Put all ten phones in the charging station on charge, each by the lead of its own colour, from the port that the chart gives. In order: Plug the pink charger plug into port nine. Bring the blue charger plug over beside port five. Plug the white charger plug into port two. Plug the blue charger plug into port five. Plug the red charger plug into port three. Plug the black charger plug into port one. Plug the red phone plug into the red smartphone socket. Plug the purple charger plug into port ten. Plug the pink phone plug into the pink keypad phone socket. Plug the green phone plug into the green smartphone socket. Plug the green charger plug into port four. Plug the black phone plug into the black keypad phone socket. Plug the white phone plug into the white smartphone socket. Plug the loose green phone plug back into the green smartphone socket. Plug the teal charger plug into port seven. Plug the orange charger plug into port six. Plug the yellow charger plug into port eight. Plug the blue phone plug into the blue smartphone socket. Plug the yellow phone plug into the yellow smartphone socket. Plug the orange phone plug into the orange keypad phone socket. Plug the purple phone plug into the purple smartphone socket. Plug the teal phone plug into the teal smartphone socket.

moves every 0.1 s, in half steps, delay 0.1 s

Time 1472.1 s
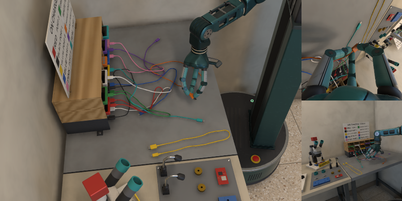C552 R521749453471569433472427437013t500491652i522513655m491505654e588683515

R449476540468560497500
R447478541468562497500
R446480543468560497500
R444480544466560495500
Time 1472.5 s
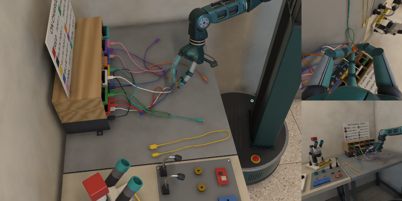C552 R509743462443554438450417474013t500491652i522513655m491505654e594682515

R442480544464558494500
R440480543466558497500
R438482543466554497500
R437482540466550497500
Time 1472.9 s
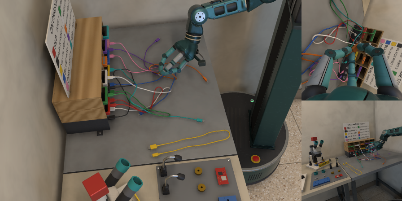C552 R494738473420541457446419524013t500491652i522513655m491505654e593682512

R433482537466548497500
R430480534466544497500
R428482527468538497500
R423482522469534498500
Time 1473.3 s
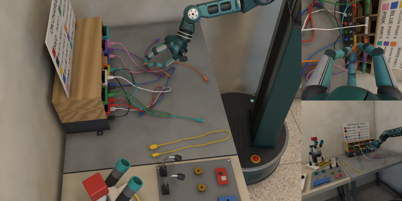C552 R481734480410536474456430556013t500491652i522513655m491505654e587683510

R421482515471530498500
R423484509471526498500
R422486505474522497500
R424486504478518496500
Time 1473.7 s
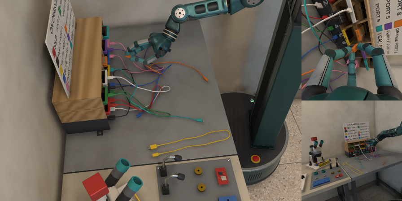C552 R462731484407533487470447579013t500491652i522513655m491505654e574684509

R433490502487512496500
R444494499492508498500
R468496497
hold
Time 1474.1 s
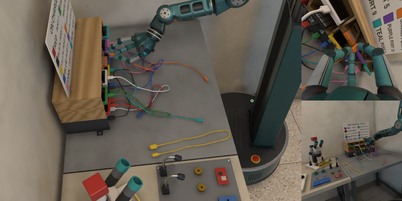C552 R450729484406534491475453585013t500491652i522513655m491505654e563682509

R502500501
hold
hold
hold
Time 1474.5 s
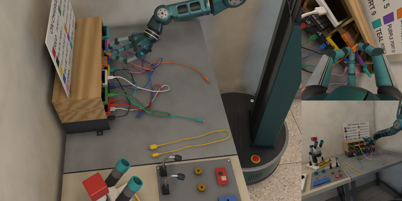C552 R450729484406534491475453585013t500491652i522513655m491505654e563682509

hold
hold
hold
hold
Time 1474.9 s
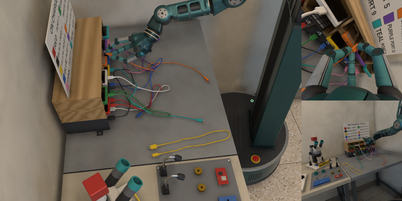C552 R450729484406534491475453585013t500491652i522513655m491505654e563682509

hold
hold
R498500499
R490496499
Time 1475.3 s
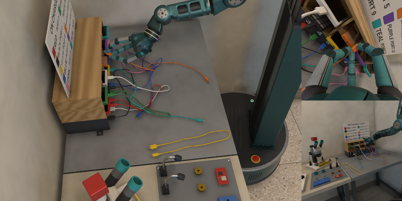C552 R450729484406534491475453585013t500491652i522513655m491505654e563682509

R482492499
R488488499
R498486499
R504484499
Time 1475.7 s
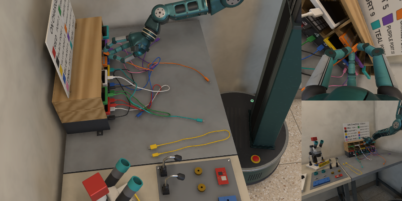C552 R448727483406534491475453585013t500491652i522513655m491505654e561682509

R506482500
R508480500t500501501m502499498
R506482502t500502502m503498498
R504484501t500504501m504498497
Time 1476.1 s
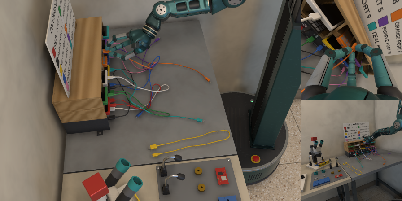C552 R449724483407534491475453585010t500491653i517510654m490506654e563682509

R502486501m506497496
R500490500t500505498m507496496
R500494500t500505496m510494495
R500496500
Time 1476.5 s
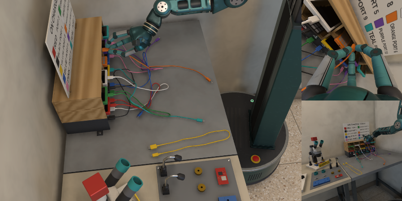C552 R450721484407534491475453585009t500492654i517510653m490506654e564682509

hold
hold
hold
hold
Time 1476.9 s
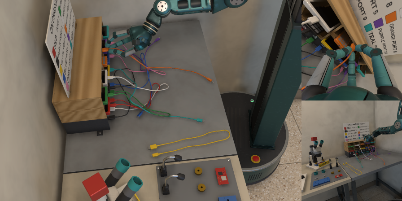C552 R450721484406534491475453585009t500491653i517510653m491505653e564682509

hold
hold
hold
hold
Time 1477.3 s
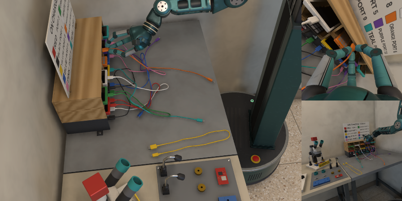C552 R450721484406534491475453585009t500491653i517510653m491505653e564682509

hold
hold
hold
hold
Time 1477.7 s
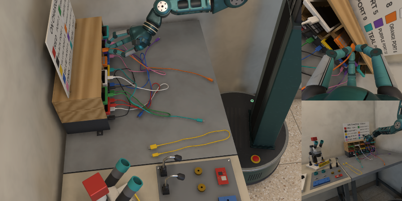C552 R450721484406534491475453585009t500491653i517510653m491505653e564682509

hold
hold
hold
hold
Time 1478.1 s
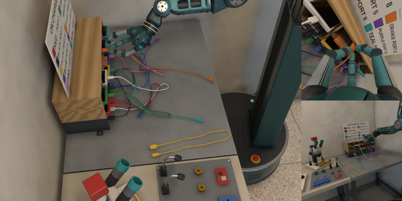C552 R450721484406534491475453585009t500491653i517510653m491505653e564682509

hold
hold
hold
hold
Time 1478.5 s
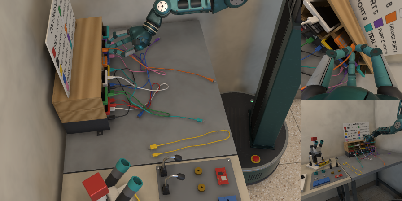C552 R450721484406534491475453585009t500491653i517510653m491505653e564682509

hold
hold
hold
hold
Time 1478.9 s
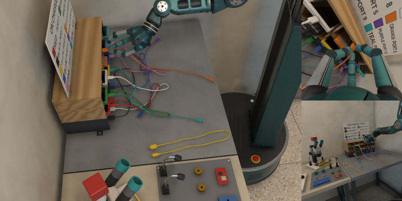C552 R450721484406534491475453585009t500491653i517510653m491505653e564682509

hold
hold
hold
hold
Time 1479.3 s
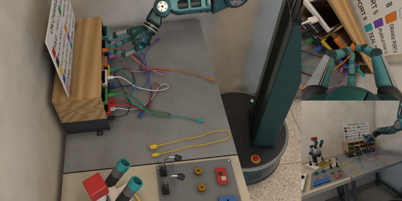C552 R450721484406534491475453585009t500491653i517510653m491505653e564682509

hold
hold
hold
hold
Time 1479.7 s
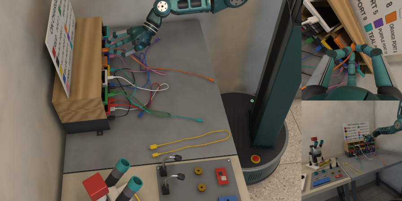C552 R450721484406534491475453585009t500491653i517510653m491505653e564682509

hold
hold
hold
hold
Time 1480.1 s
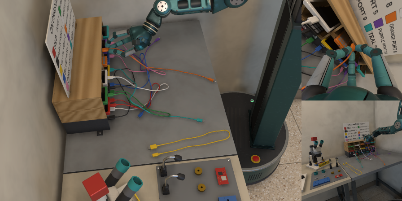C552 R450721484406534491475453585009t500491653i517510653m491505653e564682509

hold
hold
hold
hold
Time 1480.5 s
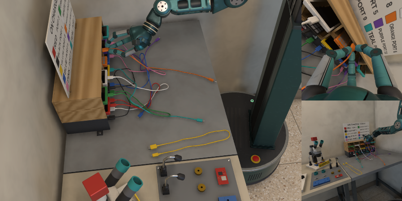C552 R450721484406534491475453585009t500491653i517510653m491505653e564682509

hold
hold
hold
hold
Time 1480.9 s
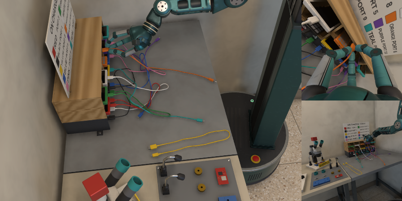C552 R450721484406534491475453585009t500491653i517510653m491505653e564682509

Rt500501499i495497500m503499499
Rm504498498
Rt500502498i495497500m506497497
Rt500504498i494496499m507496496
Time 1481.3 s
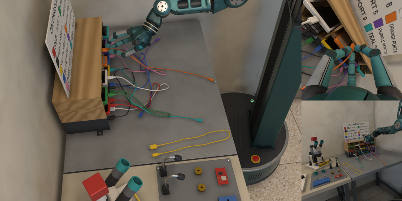C552 R450721484406534491475453585007t500490653i513507654m491505653e564682509

Rt500505497m508495495
Rt500507497m509495494
Rt500508497m510494494
hold
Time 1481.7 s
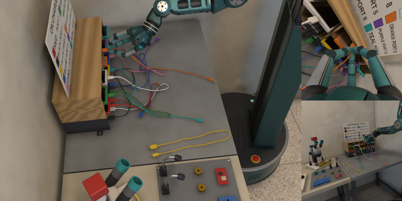C552 R450721484406534491475453585002t500491652i508505653m491505653e564682509

hold
hold
R504502501
R512506501
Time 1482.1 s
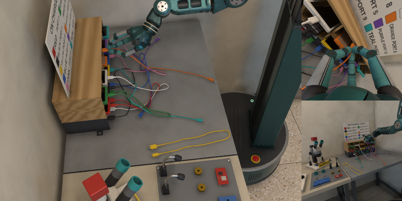C552 R450721484406534491475453585002t500491653i508505653m491505653e564682509

R530508504
R543510504
R531506502
R512502501
